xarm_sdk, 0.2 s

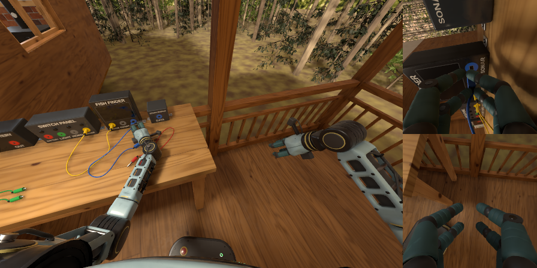R 479 -279 119, 44 24 -86, 47 -88 0, 20, tips 19 -18 131, 19 18 131, -19 18 131, -19 -18 131. L 615 397 55, 73 68 -7, -16 7 -98, 1, tips 19 2 128, 19 -15 131, -19 -3 131, -19 14 132. Base. Camera 132 5 566, 67 5 -74, 8 -100 0
right.set_servo_cartesian([478.9, -278.6, 119.0, 179.9, -30.1, 28.2])
right.set_gripper_position(151)
right.move_thumb(18.6, -18.0, 131.2)
right.move_index(18.6, 18.0, 131.2)
right.move_middle(-18.6, 18.0, 131.2)
right.move_ring(-18.6, -18.0, 130.9)
left.set_servo_cartesian([614.8, 396.6, 54.6, -94.1, 9.5, -48.1])
left.set_gripper_position(4)
left.move_thumb(18.6, 1.7, 128.3)
left.move_index(18.6, -15.1, 130.9)
left.move_middle(-18.6, -2.9, 130.6)
left.move_ring(-18.6, 13.6, 132.2)
base.move(0.0, 0.0, 0.0)

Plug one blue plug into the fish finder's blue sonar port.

right.set_servo_cartesian([478.9, -278.7, 119.0, 179.9, -30.1, 28.2])
right.set_gripper_position(152)
right.move_thumb(18.6, -18.5, 131.7)
right.move_index(18.6, 17.6, 131.3)
right.move_middle(-18.6, 17.6, 131.3)
right.move_ring(-18.6, -17.7, 131.3)
left.set_servo_cartesian([615.2, 396.8, 54.3, -94.1, 9.2, -48.1])
left.set_gripper_position(3)
left.move_thumb(18.6, 1.3, 128.2)
left.move_index(18.6, -15.2, 130.9)
left.move_middle(-18.6, 19.3, 117.4)
left.move_ring(-18.6, -10.4, 120.2)
base.move(-0.1, 0.0, 0.0)
